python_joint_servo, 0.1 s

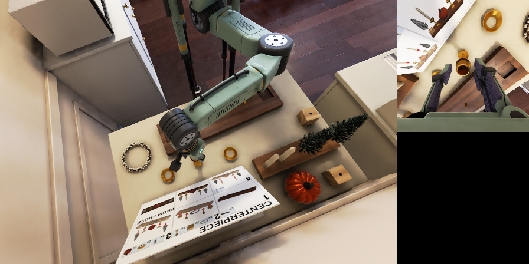R joints -31 101 81 88 -100 -99 157, 764 -130 126, 1 1 -100, -58 -82 -1, 48. Torso joints 618. Base. Camera 932 -61 754, -37 -6 -93, 12 99 -12
arm.servo_j([-0.543, 1.756, 1.416, 1.533, -1.742, -1.730, 2.738])
arm.gripper.move(0.048)
torso.move(0.618)
base.move(0.000, 0.000, 0.000)

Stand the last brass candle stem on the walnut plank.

arm.servo_j([-0.545, 1.744, 1.421, 1.541, -1.732, -1.723, 2.735])
